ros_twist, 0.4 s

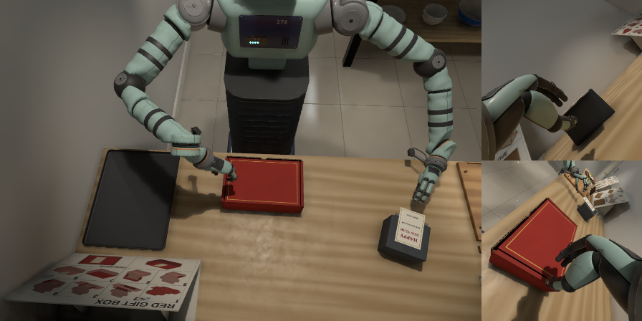R 480 -126 1006, -2 -7 -100, 18 98 -7, 30, tips 13 18 105, 18 60 106, 3 60 105. L 500 498 939, 73 -36 -58, -51 26 -82, 30, tips 13 -18 104, 18 -61 105, 3 -60 105. Base. Camera 870 -21 1924, -43 -5 -90, -6 100 -3

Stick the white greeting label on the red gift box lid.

right_twist: {linear: {x: -0.001, y: 0.000, z: 0.000}, angular: {x: 0.00, y: 0.00, z: 0.00}}
right_gripper: {position: 0.030}
right_thumb: {thumb_x: 0.000, thumb_y: 0.000, thumb_z: 0.000}
right_index: {index_x: 0.000, index_y: 0.000, index_z: 0.000}
right_middle: {middle_x: 0.000, middle_y: 0.000, middle_z: 0.000}
left_twist: {linear: {x: 0.046, y: -0.017, z: 0.005}, angular: {x: -0.01, y: -0.02, z: -0.02}}
left_gripper: {position: 0.020}
left_thumb: {thumb_x: 0.000, thumb_y: -0.013, thumb_z: -0.001}
left_index: {index_x: 0.000, index_y: 0.015, index_z: -0.001}
left_middle: {middle_x: 0.000, middle_y: 0.012, middle_z: -0.001}
cmd_vel: {linear: {x: 0.000, y: 0.000}, angular: {z: 0.000}}
